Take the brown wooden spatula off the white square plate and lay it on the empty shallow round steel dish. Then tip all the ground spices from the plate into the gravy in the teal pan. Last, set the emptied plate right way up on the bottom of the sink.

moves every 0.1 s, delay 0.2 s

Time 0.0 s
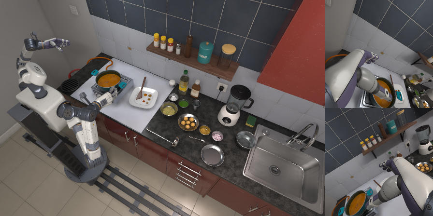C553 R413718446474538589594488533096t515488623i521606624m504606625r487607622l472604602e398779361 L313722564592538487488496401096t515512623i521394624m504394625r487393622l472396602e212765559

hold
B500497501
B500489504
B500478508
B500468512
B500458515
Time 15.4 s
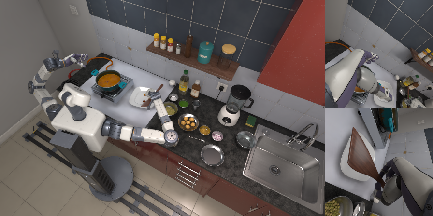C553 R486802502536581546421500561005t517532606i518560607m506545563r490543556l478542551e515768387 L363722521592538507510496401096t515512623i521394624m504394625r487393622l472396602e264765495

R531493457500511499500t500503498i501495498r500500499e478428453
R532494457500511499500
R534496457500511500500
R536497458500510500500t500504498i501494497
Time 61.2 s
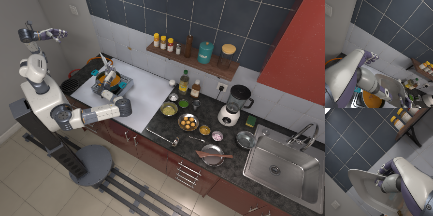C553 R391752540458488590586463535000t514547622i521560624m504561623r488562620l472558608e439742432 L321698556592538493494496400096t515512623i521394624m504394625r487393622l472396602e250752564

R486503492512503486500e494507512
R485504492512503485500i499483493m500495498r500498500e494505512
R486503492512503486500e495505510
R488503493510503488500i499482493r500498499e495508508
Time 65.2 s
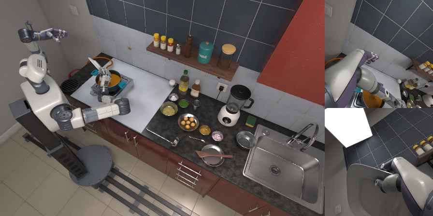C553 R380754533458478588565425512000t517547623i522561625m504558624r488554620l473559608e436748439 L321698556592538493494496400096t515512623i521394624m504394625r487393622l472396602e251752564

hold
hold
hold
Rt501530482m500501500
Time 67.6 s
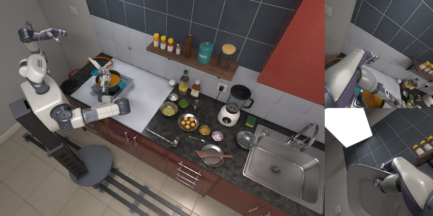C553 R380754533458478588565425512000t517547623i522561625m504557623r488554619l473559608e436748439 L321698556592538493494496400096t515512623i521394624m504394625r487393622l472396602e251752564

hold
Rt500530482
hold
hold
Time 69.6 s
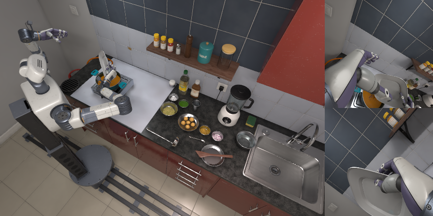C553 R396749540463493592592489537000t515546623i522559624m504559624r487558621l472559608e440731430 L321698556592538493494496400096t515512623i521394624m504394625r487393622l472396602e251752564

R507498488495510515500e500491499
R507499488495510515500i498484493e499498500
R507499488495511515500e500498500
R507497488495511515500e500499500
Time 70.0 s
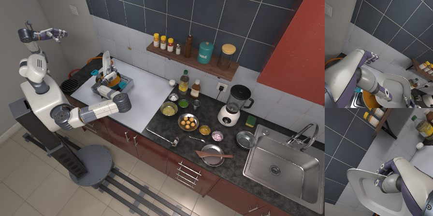C553 R400749536477495597596513524000t515546623i522558624m505559624r488558621l472559608e440726429 L321698556592538493494496400096t515512623i521394624m504394625r487393622l472396602e251752564

R507498488495510516500
R507498488495510516500
R507499488495510515500t504530483i498485494r501492497
R507498488495510515500
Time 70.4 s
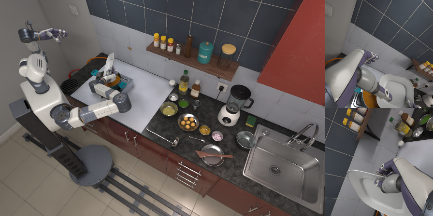C553 R404749531492500600593536507000t514546623i522558624m505560624r488559621l472559608e440725429 L321698556592538493494496400096t515512623i521394624m504394625r487393622l472396602e251752564

R508497489495510515500
R508497489495511515500
R508498489496511515500
R507498489496510515500
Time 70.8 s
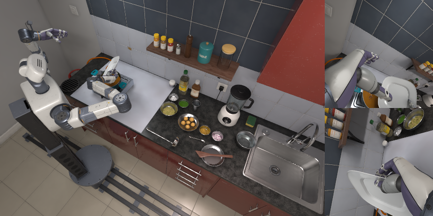C553 R407749526507508599583555490000t514545623i522558624m505560624r488559621l472559608e440724428 L321698556592538493494496400096t515512623i521394624m504394625r487393622l472396602e251752564

R508497488495510515500t505531482i498487494
R508497488495510516500
R508498488496511515500
R508499488496512515500
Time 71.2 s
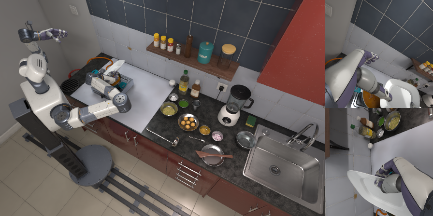C553 R411749521519519596567570473000t514545623i521558624m505561624r488560621l472559608e441723426 L321698556592538493494496400096t515512623i521394624m504394625r487393622l472396602e251752564

R508499487497512514500
R508500487498513514500
R509501486499514513500
R508502485500514512500
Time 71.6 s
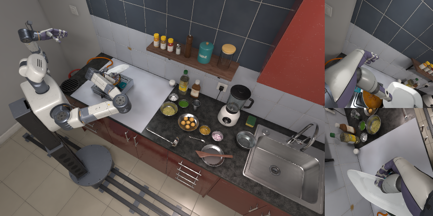C553 R415749515530530591545579459000t514545623i521558624m505561624r488560621l472559608e441723425 L321698556592538493494496400096t515512623i521394624m504394625r487393622l472396602e251752564

R508503484501515512500t506531482r501490496
R508504484502516511500e501494491
R509504484502517509500e501492491
R508504484503517508500e500492492
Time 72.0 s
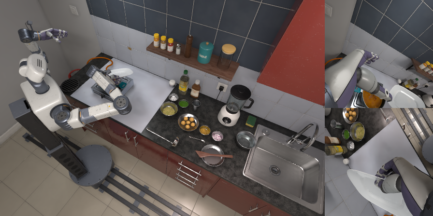C553 R419751508543537582520585451000t514546623i521558624m505561624r488560621l472559608e442724422 L321698556592538493494496400096t515512623i521394624m504394625r487393622l472396602e251752564

R507506483504517507500e500490490
R508507483504517506500e501494490
R508506483505518506500e501499492
R507507484505518505500t507530483i500487495r501490495e501494491
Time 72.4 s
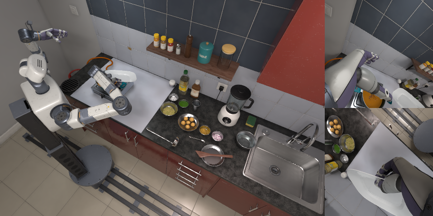C553 R423754501559540571499588452000t514546623i521558624m505561624r488560621l472559608e442720419 L321698556592538493494496400096t515512623i521394624m504394625r487393622l472396602e251752564

R508507484505518505500e499492492
R508507484505518505500
R508506484505518505500
R508507483505518505500e501502491
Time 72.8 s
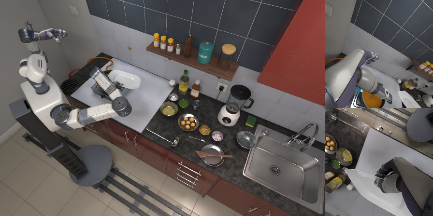C553 R427757493573541555480589460000t515546623i522558624m505561624r488560621l472559608e443719415 L321698556592538493494496400096t515512623i521394624m504394625r487393622l472396602e251752564

R508506484505518505500e500494489
R508506484505518504500e500494489
R508506484505518504500e501500489
R508506484505518504500e502504488
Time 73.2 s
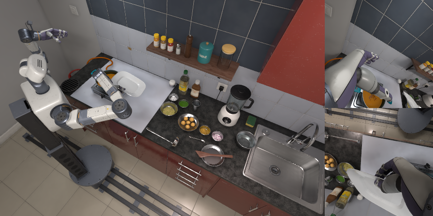C553 R431760486582544537465589472000t515546623i522558624m505561624r488560621l472559608e443718411 L321698556592538493494496400096t515512623i521394624m504394625r487393622l472396602e251752564

R508506485505517504500
R508506486504516504500
R506504489503512503500
R504502492503509502500
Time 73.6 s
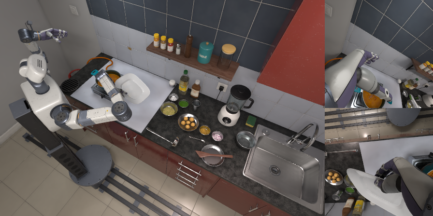C553 R435764479586548518454588488000t515546623i522558624m505561624r488560621l472559608e444720407 L321698556592538493494496400096t515512623i521394624m504394625r487393622l472396602e251752564

R502501496t507530482i498487495m500492496r501490495
R500500499502502499500
hold
hold
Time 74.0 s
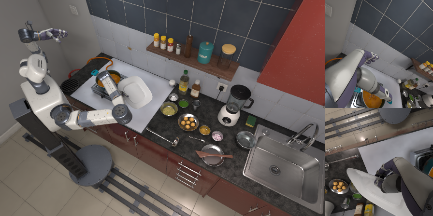C553 R437765475586550509450586495000t515546623i521559624m505561624r488560620l472559608e444721405 L321698556592538493494496400096t515512623i521394624m504394625r487393622l472396602e251752564

hold
hold
hold
hold
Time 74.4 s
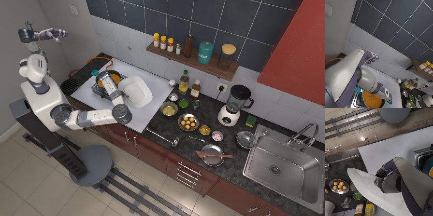C553 R436765476586550509450587496000t515546623i521559624m505561624r487560620l472559608e444721405 L321698556592538493494496400096t515512623i521394624m504394625r487393622l472396602e251752564

hold
hold
hold
hold
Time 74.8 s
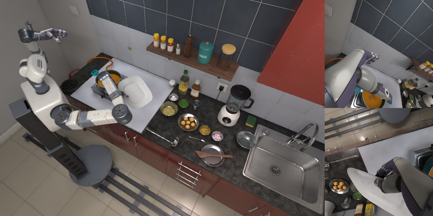C553 R436765476586550509451587495000t515546623i521559624m505561624r487560620l472559608e444721405 L321698556592538493494496400096t515512623i521394624m504394625r487393622l472396602e251752564

Rt508530483i499488496r501490495
hold
hold
hold
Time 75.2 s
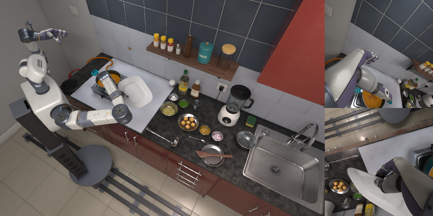C553 R436765476586550509451587495000t515546623i520559624m505561624r487560620l472559608e444721405 L321698556592538493494496400096t515512623i521394624m504394625r487393622l472396602e251752564

hold
hold
hold
hold
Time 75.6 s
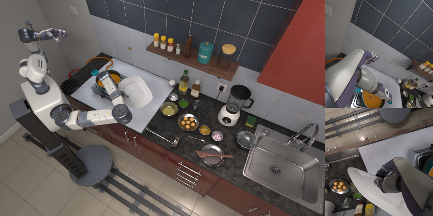C553 R436765476586550509451587495000t515546623i520559624m505561624r487559620l472559608e444721405 L321698556592538493494496400096t515512623i521394624m504394625r487393622l472396602e251752564

hold
hold
hold
hold
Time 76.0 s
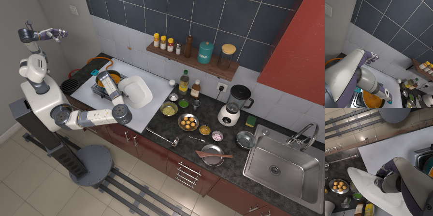C553 R436765476586550509451587495000t515546623i520559624m505561624r487559620l472559608e444721405 L321698556592538493494496400096t515512623i521394624m504394625r487393622l472396602e251752564

hold
hold
hold
hold
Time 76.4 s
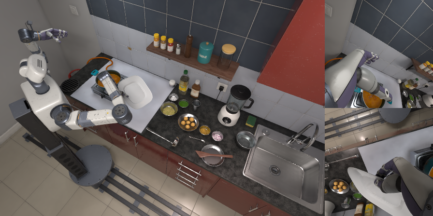C553 R436765476586550509451587495000t515546623i520559624m505561624r487559620l472559608e444721405 L321698556592538493494496400096t515512623i521394624m504394625r487393622l472396602e251752564

hold
hold
hold
hold
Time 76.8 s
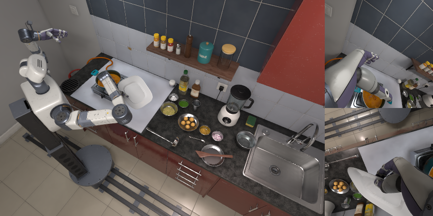C553 R436765476586550509451587495000t515546623i520559624m505561624r487559620l472559608e444721405 L321698556592538493494496400096t515512623i521394624m504394625r487393622l472396602e251752564

hold
hold
hold
hold
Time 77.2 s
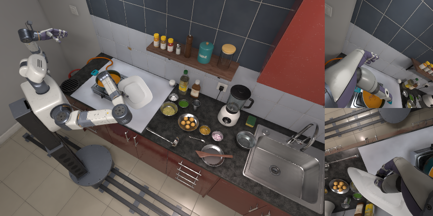C553 R436765476586550509451587495000t515546623i520559624m505561624r487559620l472559608e444721405 L321698556592538493494496400096t515512623i521394624m504394625r487393622l472396602e251752564

hold
hold
hold
hold
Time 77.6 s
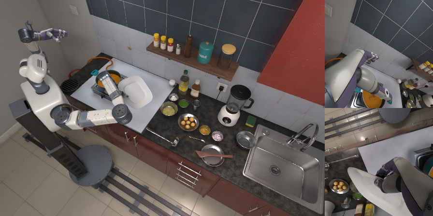C553 R436765476586550509451587495000t515546623i520559624m505561624r487559620l472559608e444721405 L321698556592538493494496400096t515512623i521394624m504394625r487393622l472396602e251752564

hold
hold
hold
hold
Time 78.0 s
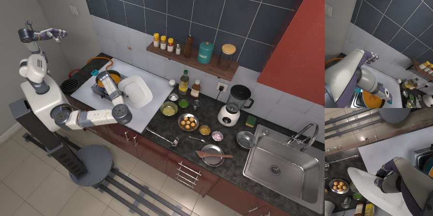C553 R436765476586550509451587495000t515546623i520559624m505561624r487559620l472559608e444721405 L321698556592538493494496400096t515512623i521394624m504394625r487393622l472396602e251752564

hold
hold
hold
hold
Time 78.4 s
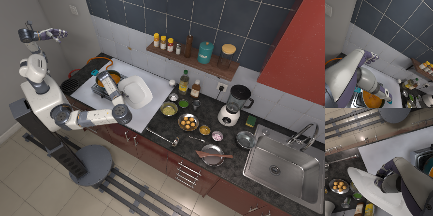C553 R436765476586550509451587495000t515546623i520559624m505561624r487559620l472559608e444721405 L321698556592538493494496400096t515512623i521394624m504394625r487393622l472396602e251752564

hold
hold
hold
hold
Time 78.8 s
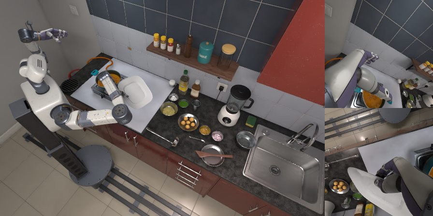C553 R436765476586550509451587495000t515546623i520559624m505561624r487559620l472559608e444721405 L321698556592538493494496400096t515512623i521394624m504394625r487393622l472396602e251752564

hold
hold
Rt508529484i500488496m499491497r502490495
hold
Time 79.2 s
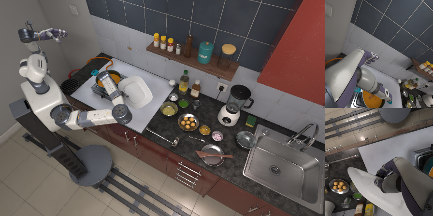C553 R436765476586550509451587495000t515546623i520559624m505561624r487559620l472559608e444721405 L321698556592538493494496400096t515512623i521394624m504394625r487393622l472396602e251752564

hold
hold
hold
hold
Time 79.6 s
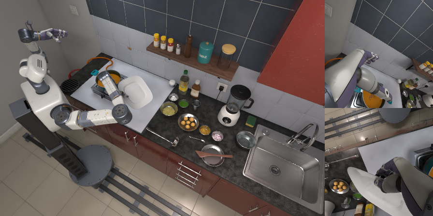C553 R436765476586550509451587495000t516546623i521559625m504561624r489559620l472559608e444721405 L321698556592538493494496400096t515512623i521394624m504394625r487393622l472396602e251752564

hold
hold
hold
hold
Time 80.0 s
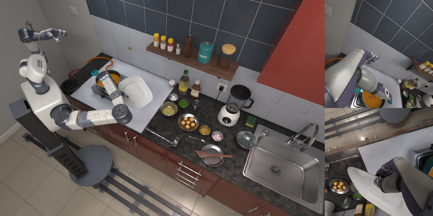C553 R436765476586550509450587496000t516546623i521559625m504561624r489559620l472559608e444721405 L321698556592538493494496400096t515512623i521394624m504394625r487393622l472396602e251752564

hold
hold
hold
hold
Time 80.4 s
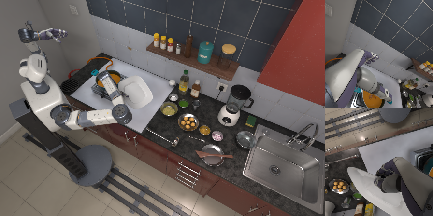C553 R436765476586550509450587496000t516546623i521559625m504561624r489559620l472559608e444721405 L321698556592538493494496400096t515512623i521394624m504394625r487393622l472396602e251752564

hold
hold
hold
hold
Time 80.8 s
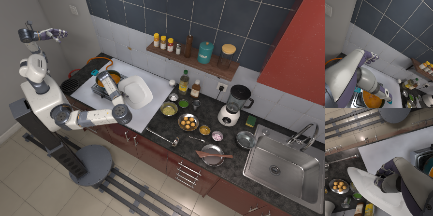C553 R436765476586550509450587496000t516546623i521559625m504561624r489559620l472559608e444721405 L321698556592538493494496400096t515512623i521394624m504394625r487393622l472396602e251752564

hold
hold
Rt506529484i499489497m501491496r500491495
hold
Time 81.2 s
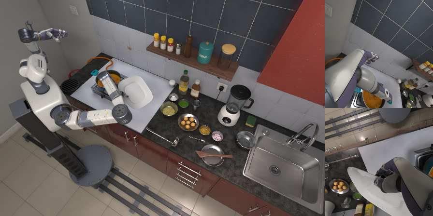C553 R436765476586550509450587496000t516546623i521559625m504561624r489559620l472559608e444721405 L321698556592538493494496400096t515512623i521394624m504394625r487393622l472396602e251752564

hold
hold
hold
hold
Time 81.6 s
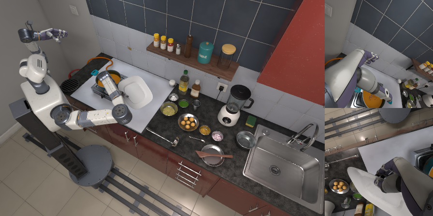C553 R436765476586550509450587496000t516546623i521560625m504561624r488559619l472559608e444721405 L321698556592538493494496400096t515512623i521394624m504394625r487393622l472396602e251752564

hold
hold
hold
hold
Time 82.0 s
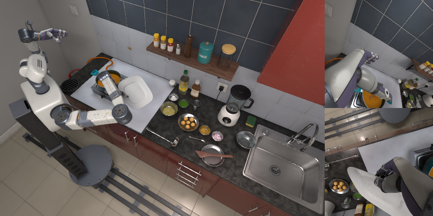C553 R436765476586550509450587496000t516546623i521560625m504561624r488559619l472559608e444721405 L321698556592538493494496400096t515512623i521394624m504394625r487393622l472396602e251752564

hold
hold
hold
hold
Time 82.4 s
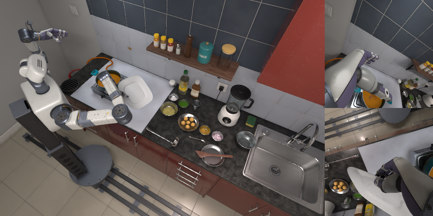C553 R436765476586550509450587496000t516546623i521560625m504561624r488559619l472559608e444721405 L321698556592538493494496400096t515512623i521394624m504394625r487393622l472396602e251752564

hold
hold
hold
hold
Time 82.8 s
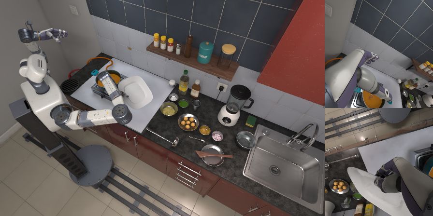C553 R436765476586550509450587496000t516546623i521560625m504561624r488559619l472559608e444721405 L321698556592538493494496400096t515512623i521394624m504394625r487393622l472396602e251752564

hold
hold
hold
hold
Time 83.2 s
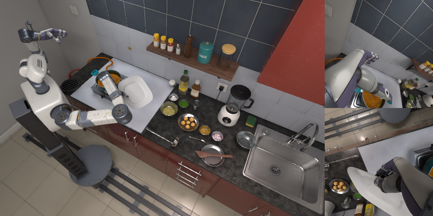C553 R436765476586550509450587496000t516546623i521560625m504561624r488559619l472559608e444721405 L321698556592538493494496400096t515512623i521394624m504394625r487393622l472396602e251752564

hold
hold
hold
hold
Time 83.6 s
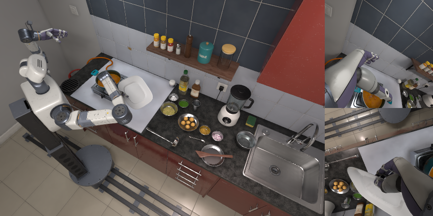C553 R436765476586550509450587496000t516546623i521560625m504561624r488559619l472559608e444721405 L321698556592538493494496400096t515512623i521394624m504394625r487393622l472396602e251752564

hold
hold
B500499500
B501497500
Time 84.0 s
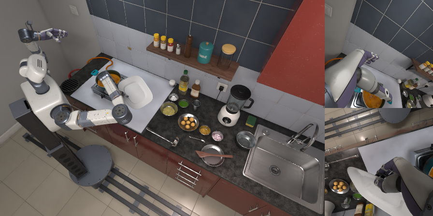C553 R436765476586550509450587496000t516546623i521560625m504561624r488559619l472559608e444721405 L321698556592538493494496400096t515512623i521394624m504394625r487393622l472396602e251752564

B503494501
B504490502
B505486502
R501499498 B507482502
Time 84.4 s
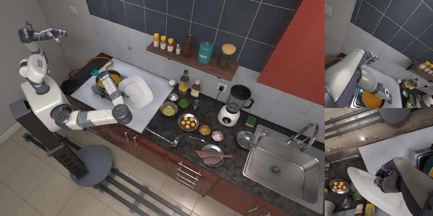C553 R438765475586550509451587495000t516546623i521560625m504561624r488559619l472559608e446721404 L322698555592538493494496400096t515512623i521394624m504394625r487393622l472396602e253752562

B508479503
B509475504
B511472504
Rt506528484i499489496m500490495r501492496 B513468504
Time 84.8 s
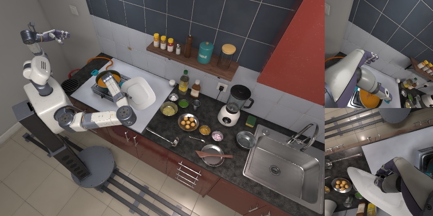C553 R445765471586550510451587495000t516546623i521560625m504561624r488559619l472559608e455721400 L329698551592538494495496400096t515512623i521394624m504394625r487393622l472396602e260752557

B513465504
B514461505
B516458506
B517455506
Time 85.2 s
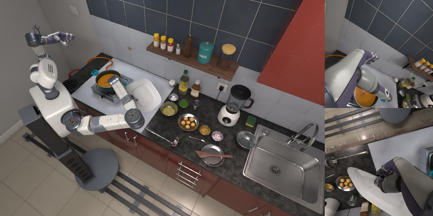C553 R458765466586550511451587494000t515546623i521559625m504561624r488559619l472559608e469721394 L340698544592538495496496400096t515512623i521394624m504394625r487393622l472396602e272752549

B517452506
B518449507
B519446508
B520443508
